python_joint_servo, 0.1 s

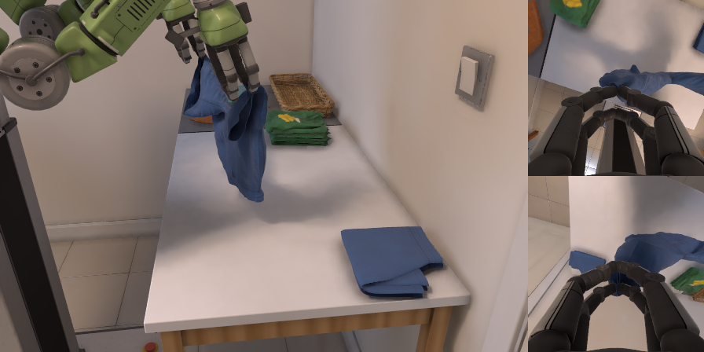R joints -12 -39 88 84 112 158 17, 436 -120 1118, 27 8 -96, -28 96 0, 0, tips 19 -4 147, 18 5 147, -18 9 145, -18 -7 145. L joints -10 -66 90 107 102 159 -138, 346 183 1117, 26 8 -96, 29 -96 0, 0, tips 19 8 144, 18 -6 142, -18 -5 142, -18 5 142. Torso joints 807. Base. Camera 383 -891 1336, 10 89 -45, 99 -12 -1
right.servo_j([-0.201, -0.683, 1.535, 1.465, 1.959, 2.765, 0.292])
right.gripper.move(0.000)
right.move_thumb(0.019, -0.004, 0.147)
right.move_index(0.018, 0.005, 0.147)
right.move_middle(-0.018, 0.009, 0.145)
right.move_ring(-0.018, -0.007, 0.145)
left.servo_j([-0.171, -1.151, 1.576, 1.864, 1.787, 2.777, -2.404])
left.gripper.move(0.000)
left.move_thumb(0.019, 0.008, 0.144)
left.move_index(0.018, -0.006, 0.142)
left.move_middle(-0.018, -0.005, 0.142)
left.move_ring(-0.018, 0.005, 0.142)
torso.move(0.807)
base.move(0.000, 0.000, 0.000)

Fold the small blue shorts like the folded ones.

right.servo_j([-0.201, -0.684, 1.537, 1.466, 1.958, 2.766, 0.292])
right.move_thumb(0.019, 0.026, 0.126)
right.move_index(0.018, -0.036, 0.115)
right.move_middle(-0.018, -0.030, 0.118)
right.move_ring(-0.018, 0.031, 0.118)
left.servo_j([-0.171, -1.151, 1.575, 1.865, 1.787, 2.776, -2.404])
left.move_thumb(0.019, -0.014, 0.130)
left.move_index(0.018, 0.025, 0.122)
left.move_middle(-0.018, 0.025, 0.122)
left.move_ring(-0.018, -0.025, 0.122)
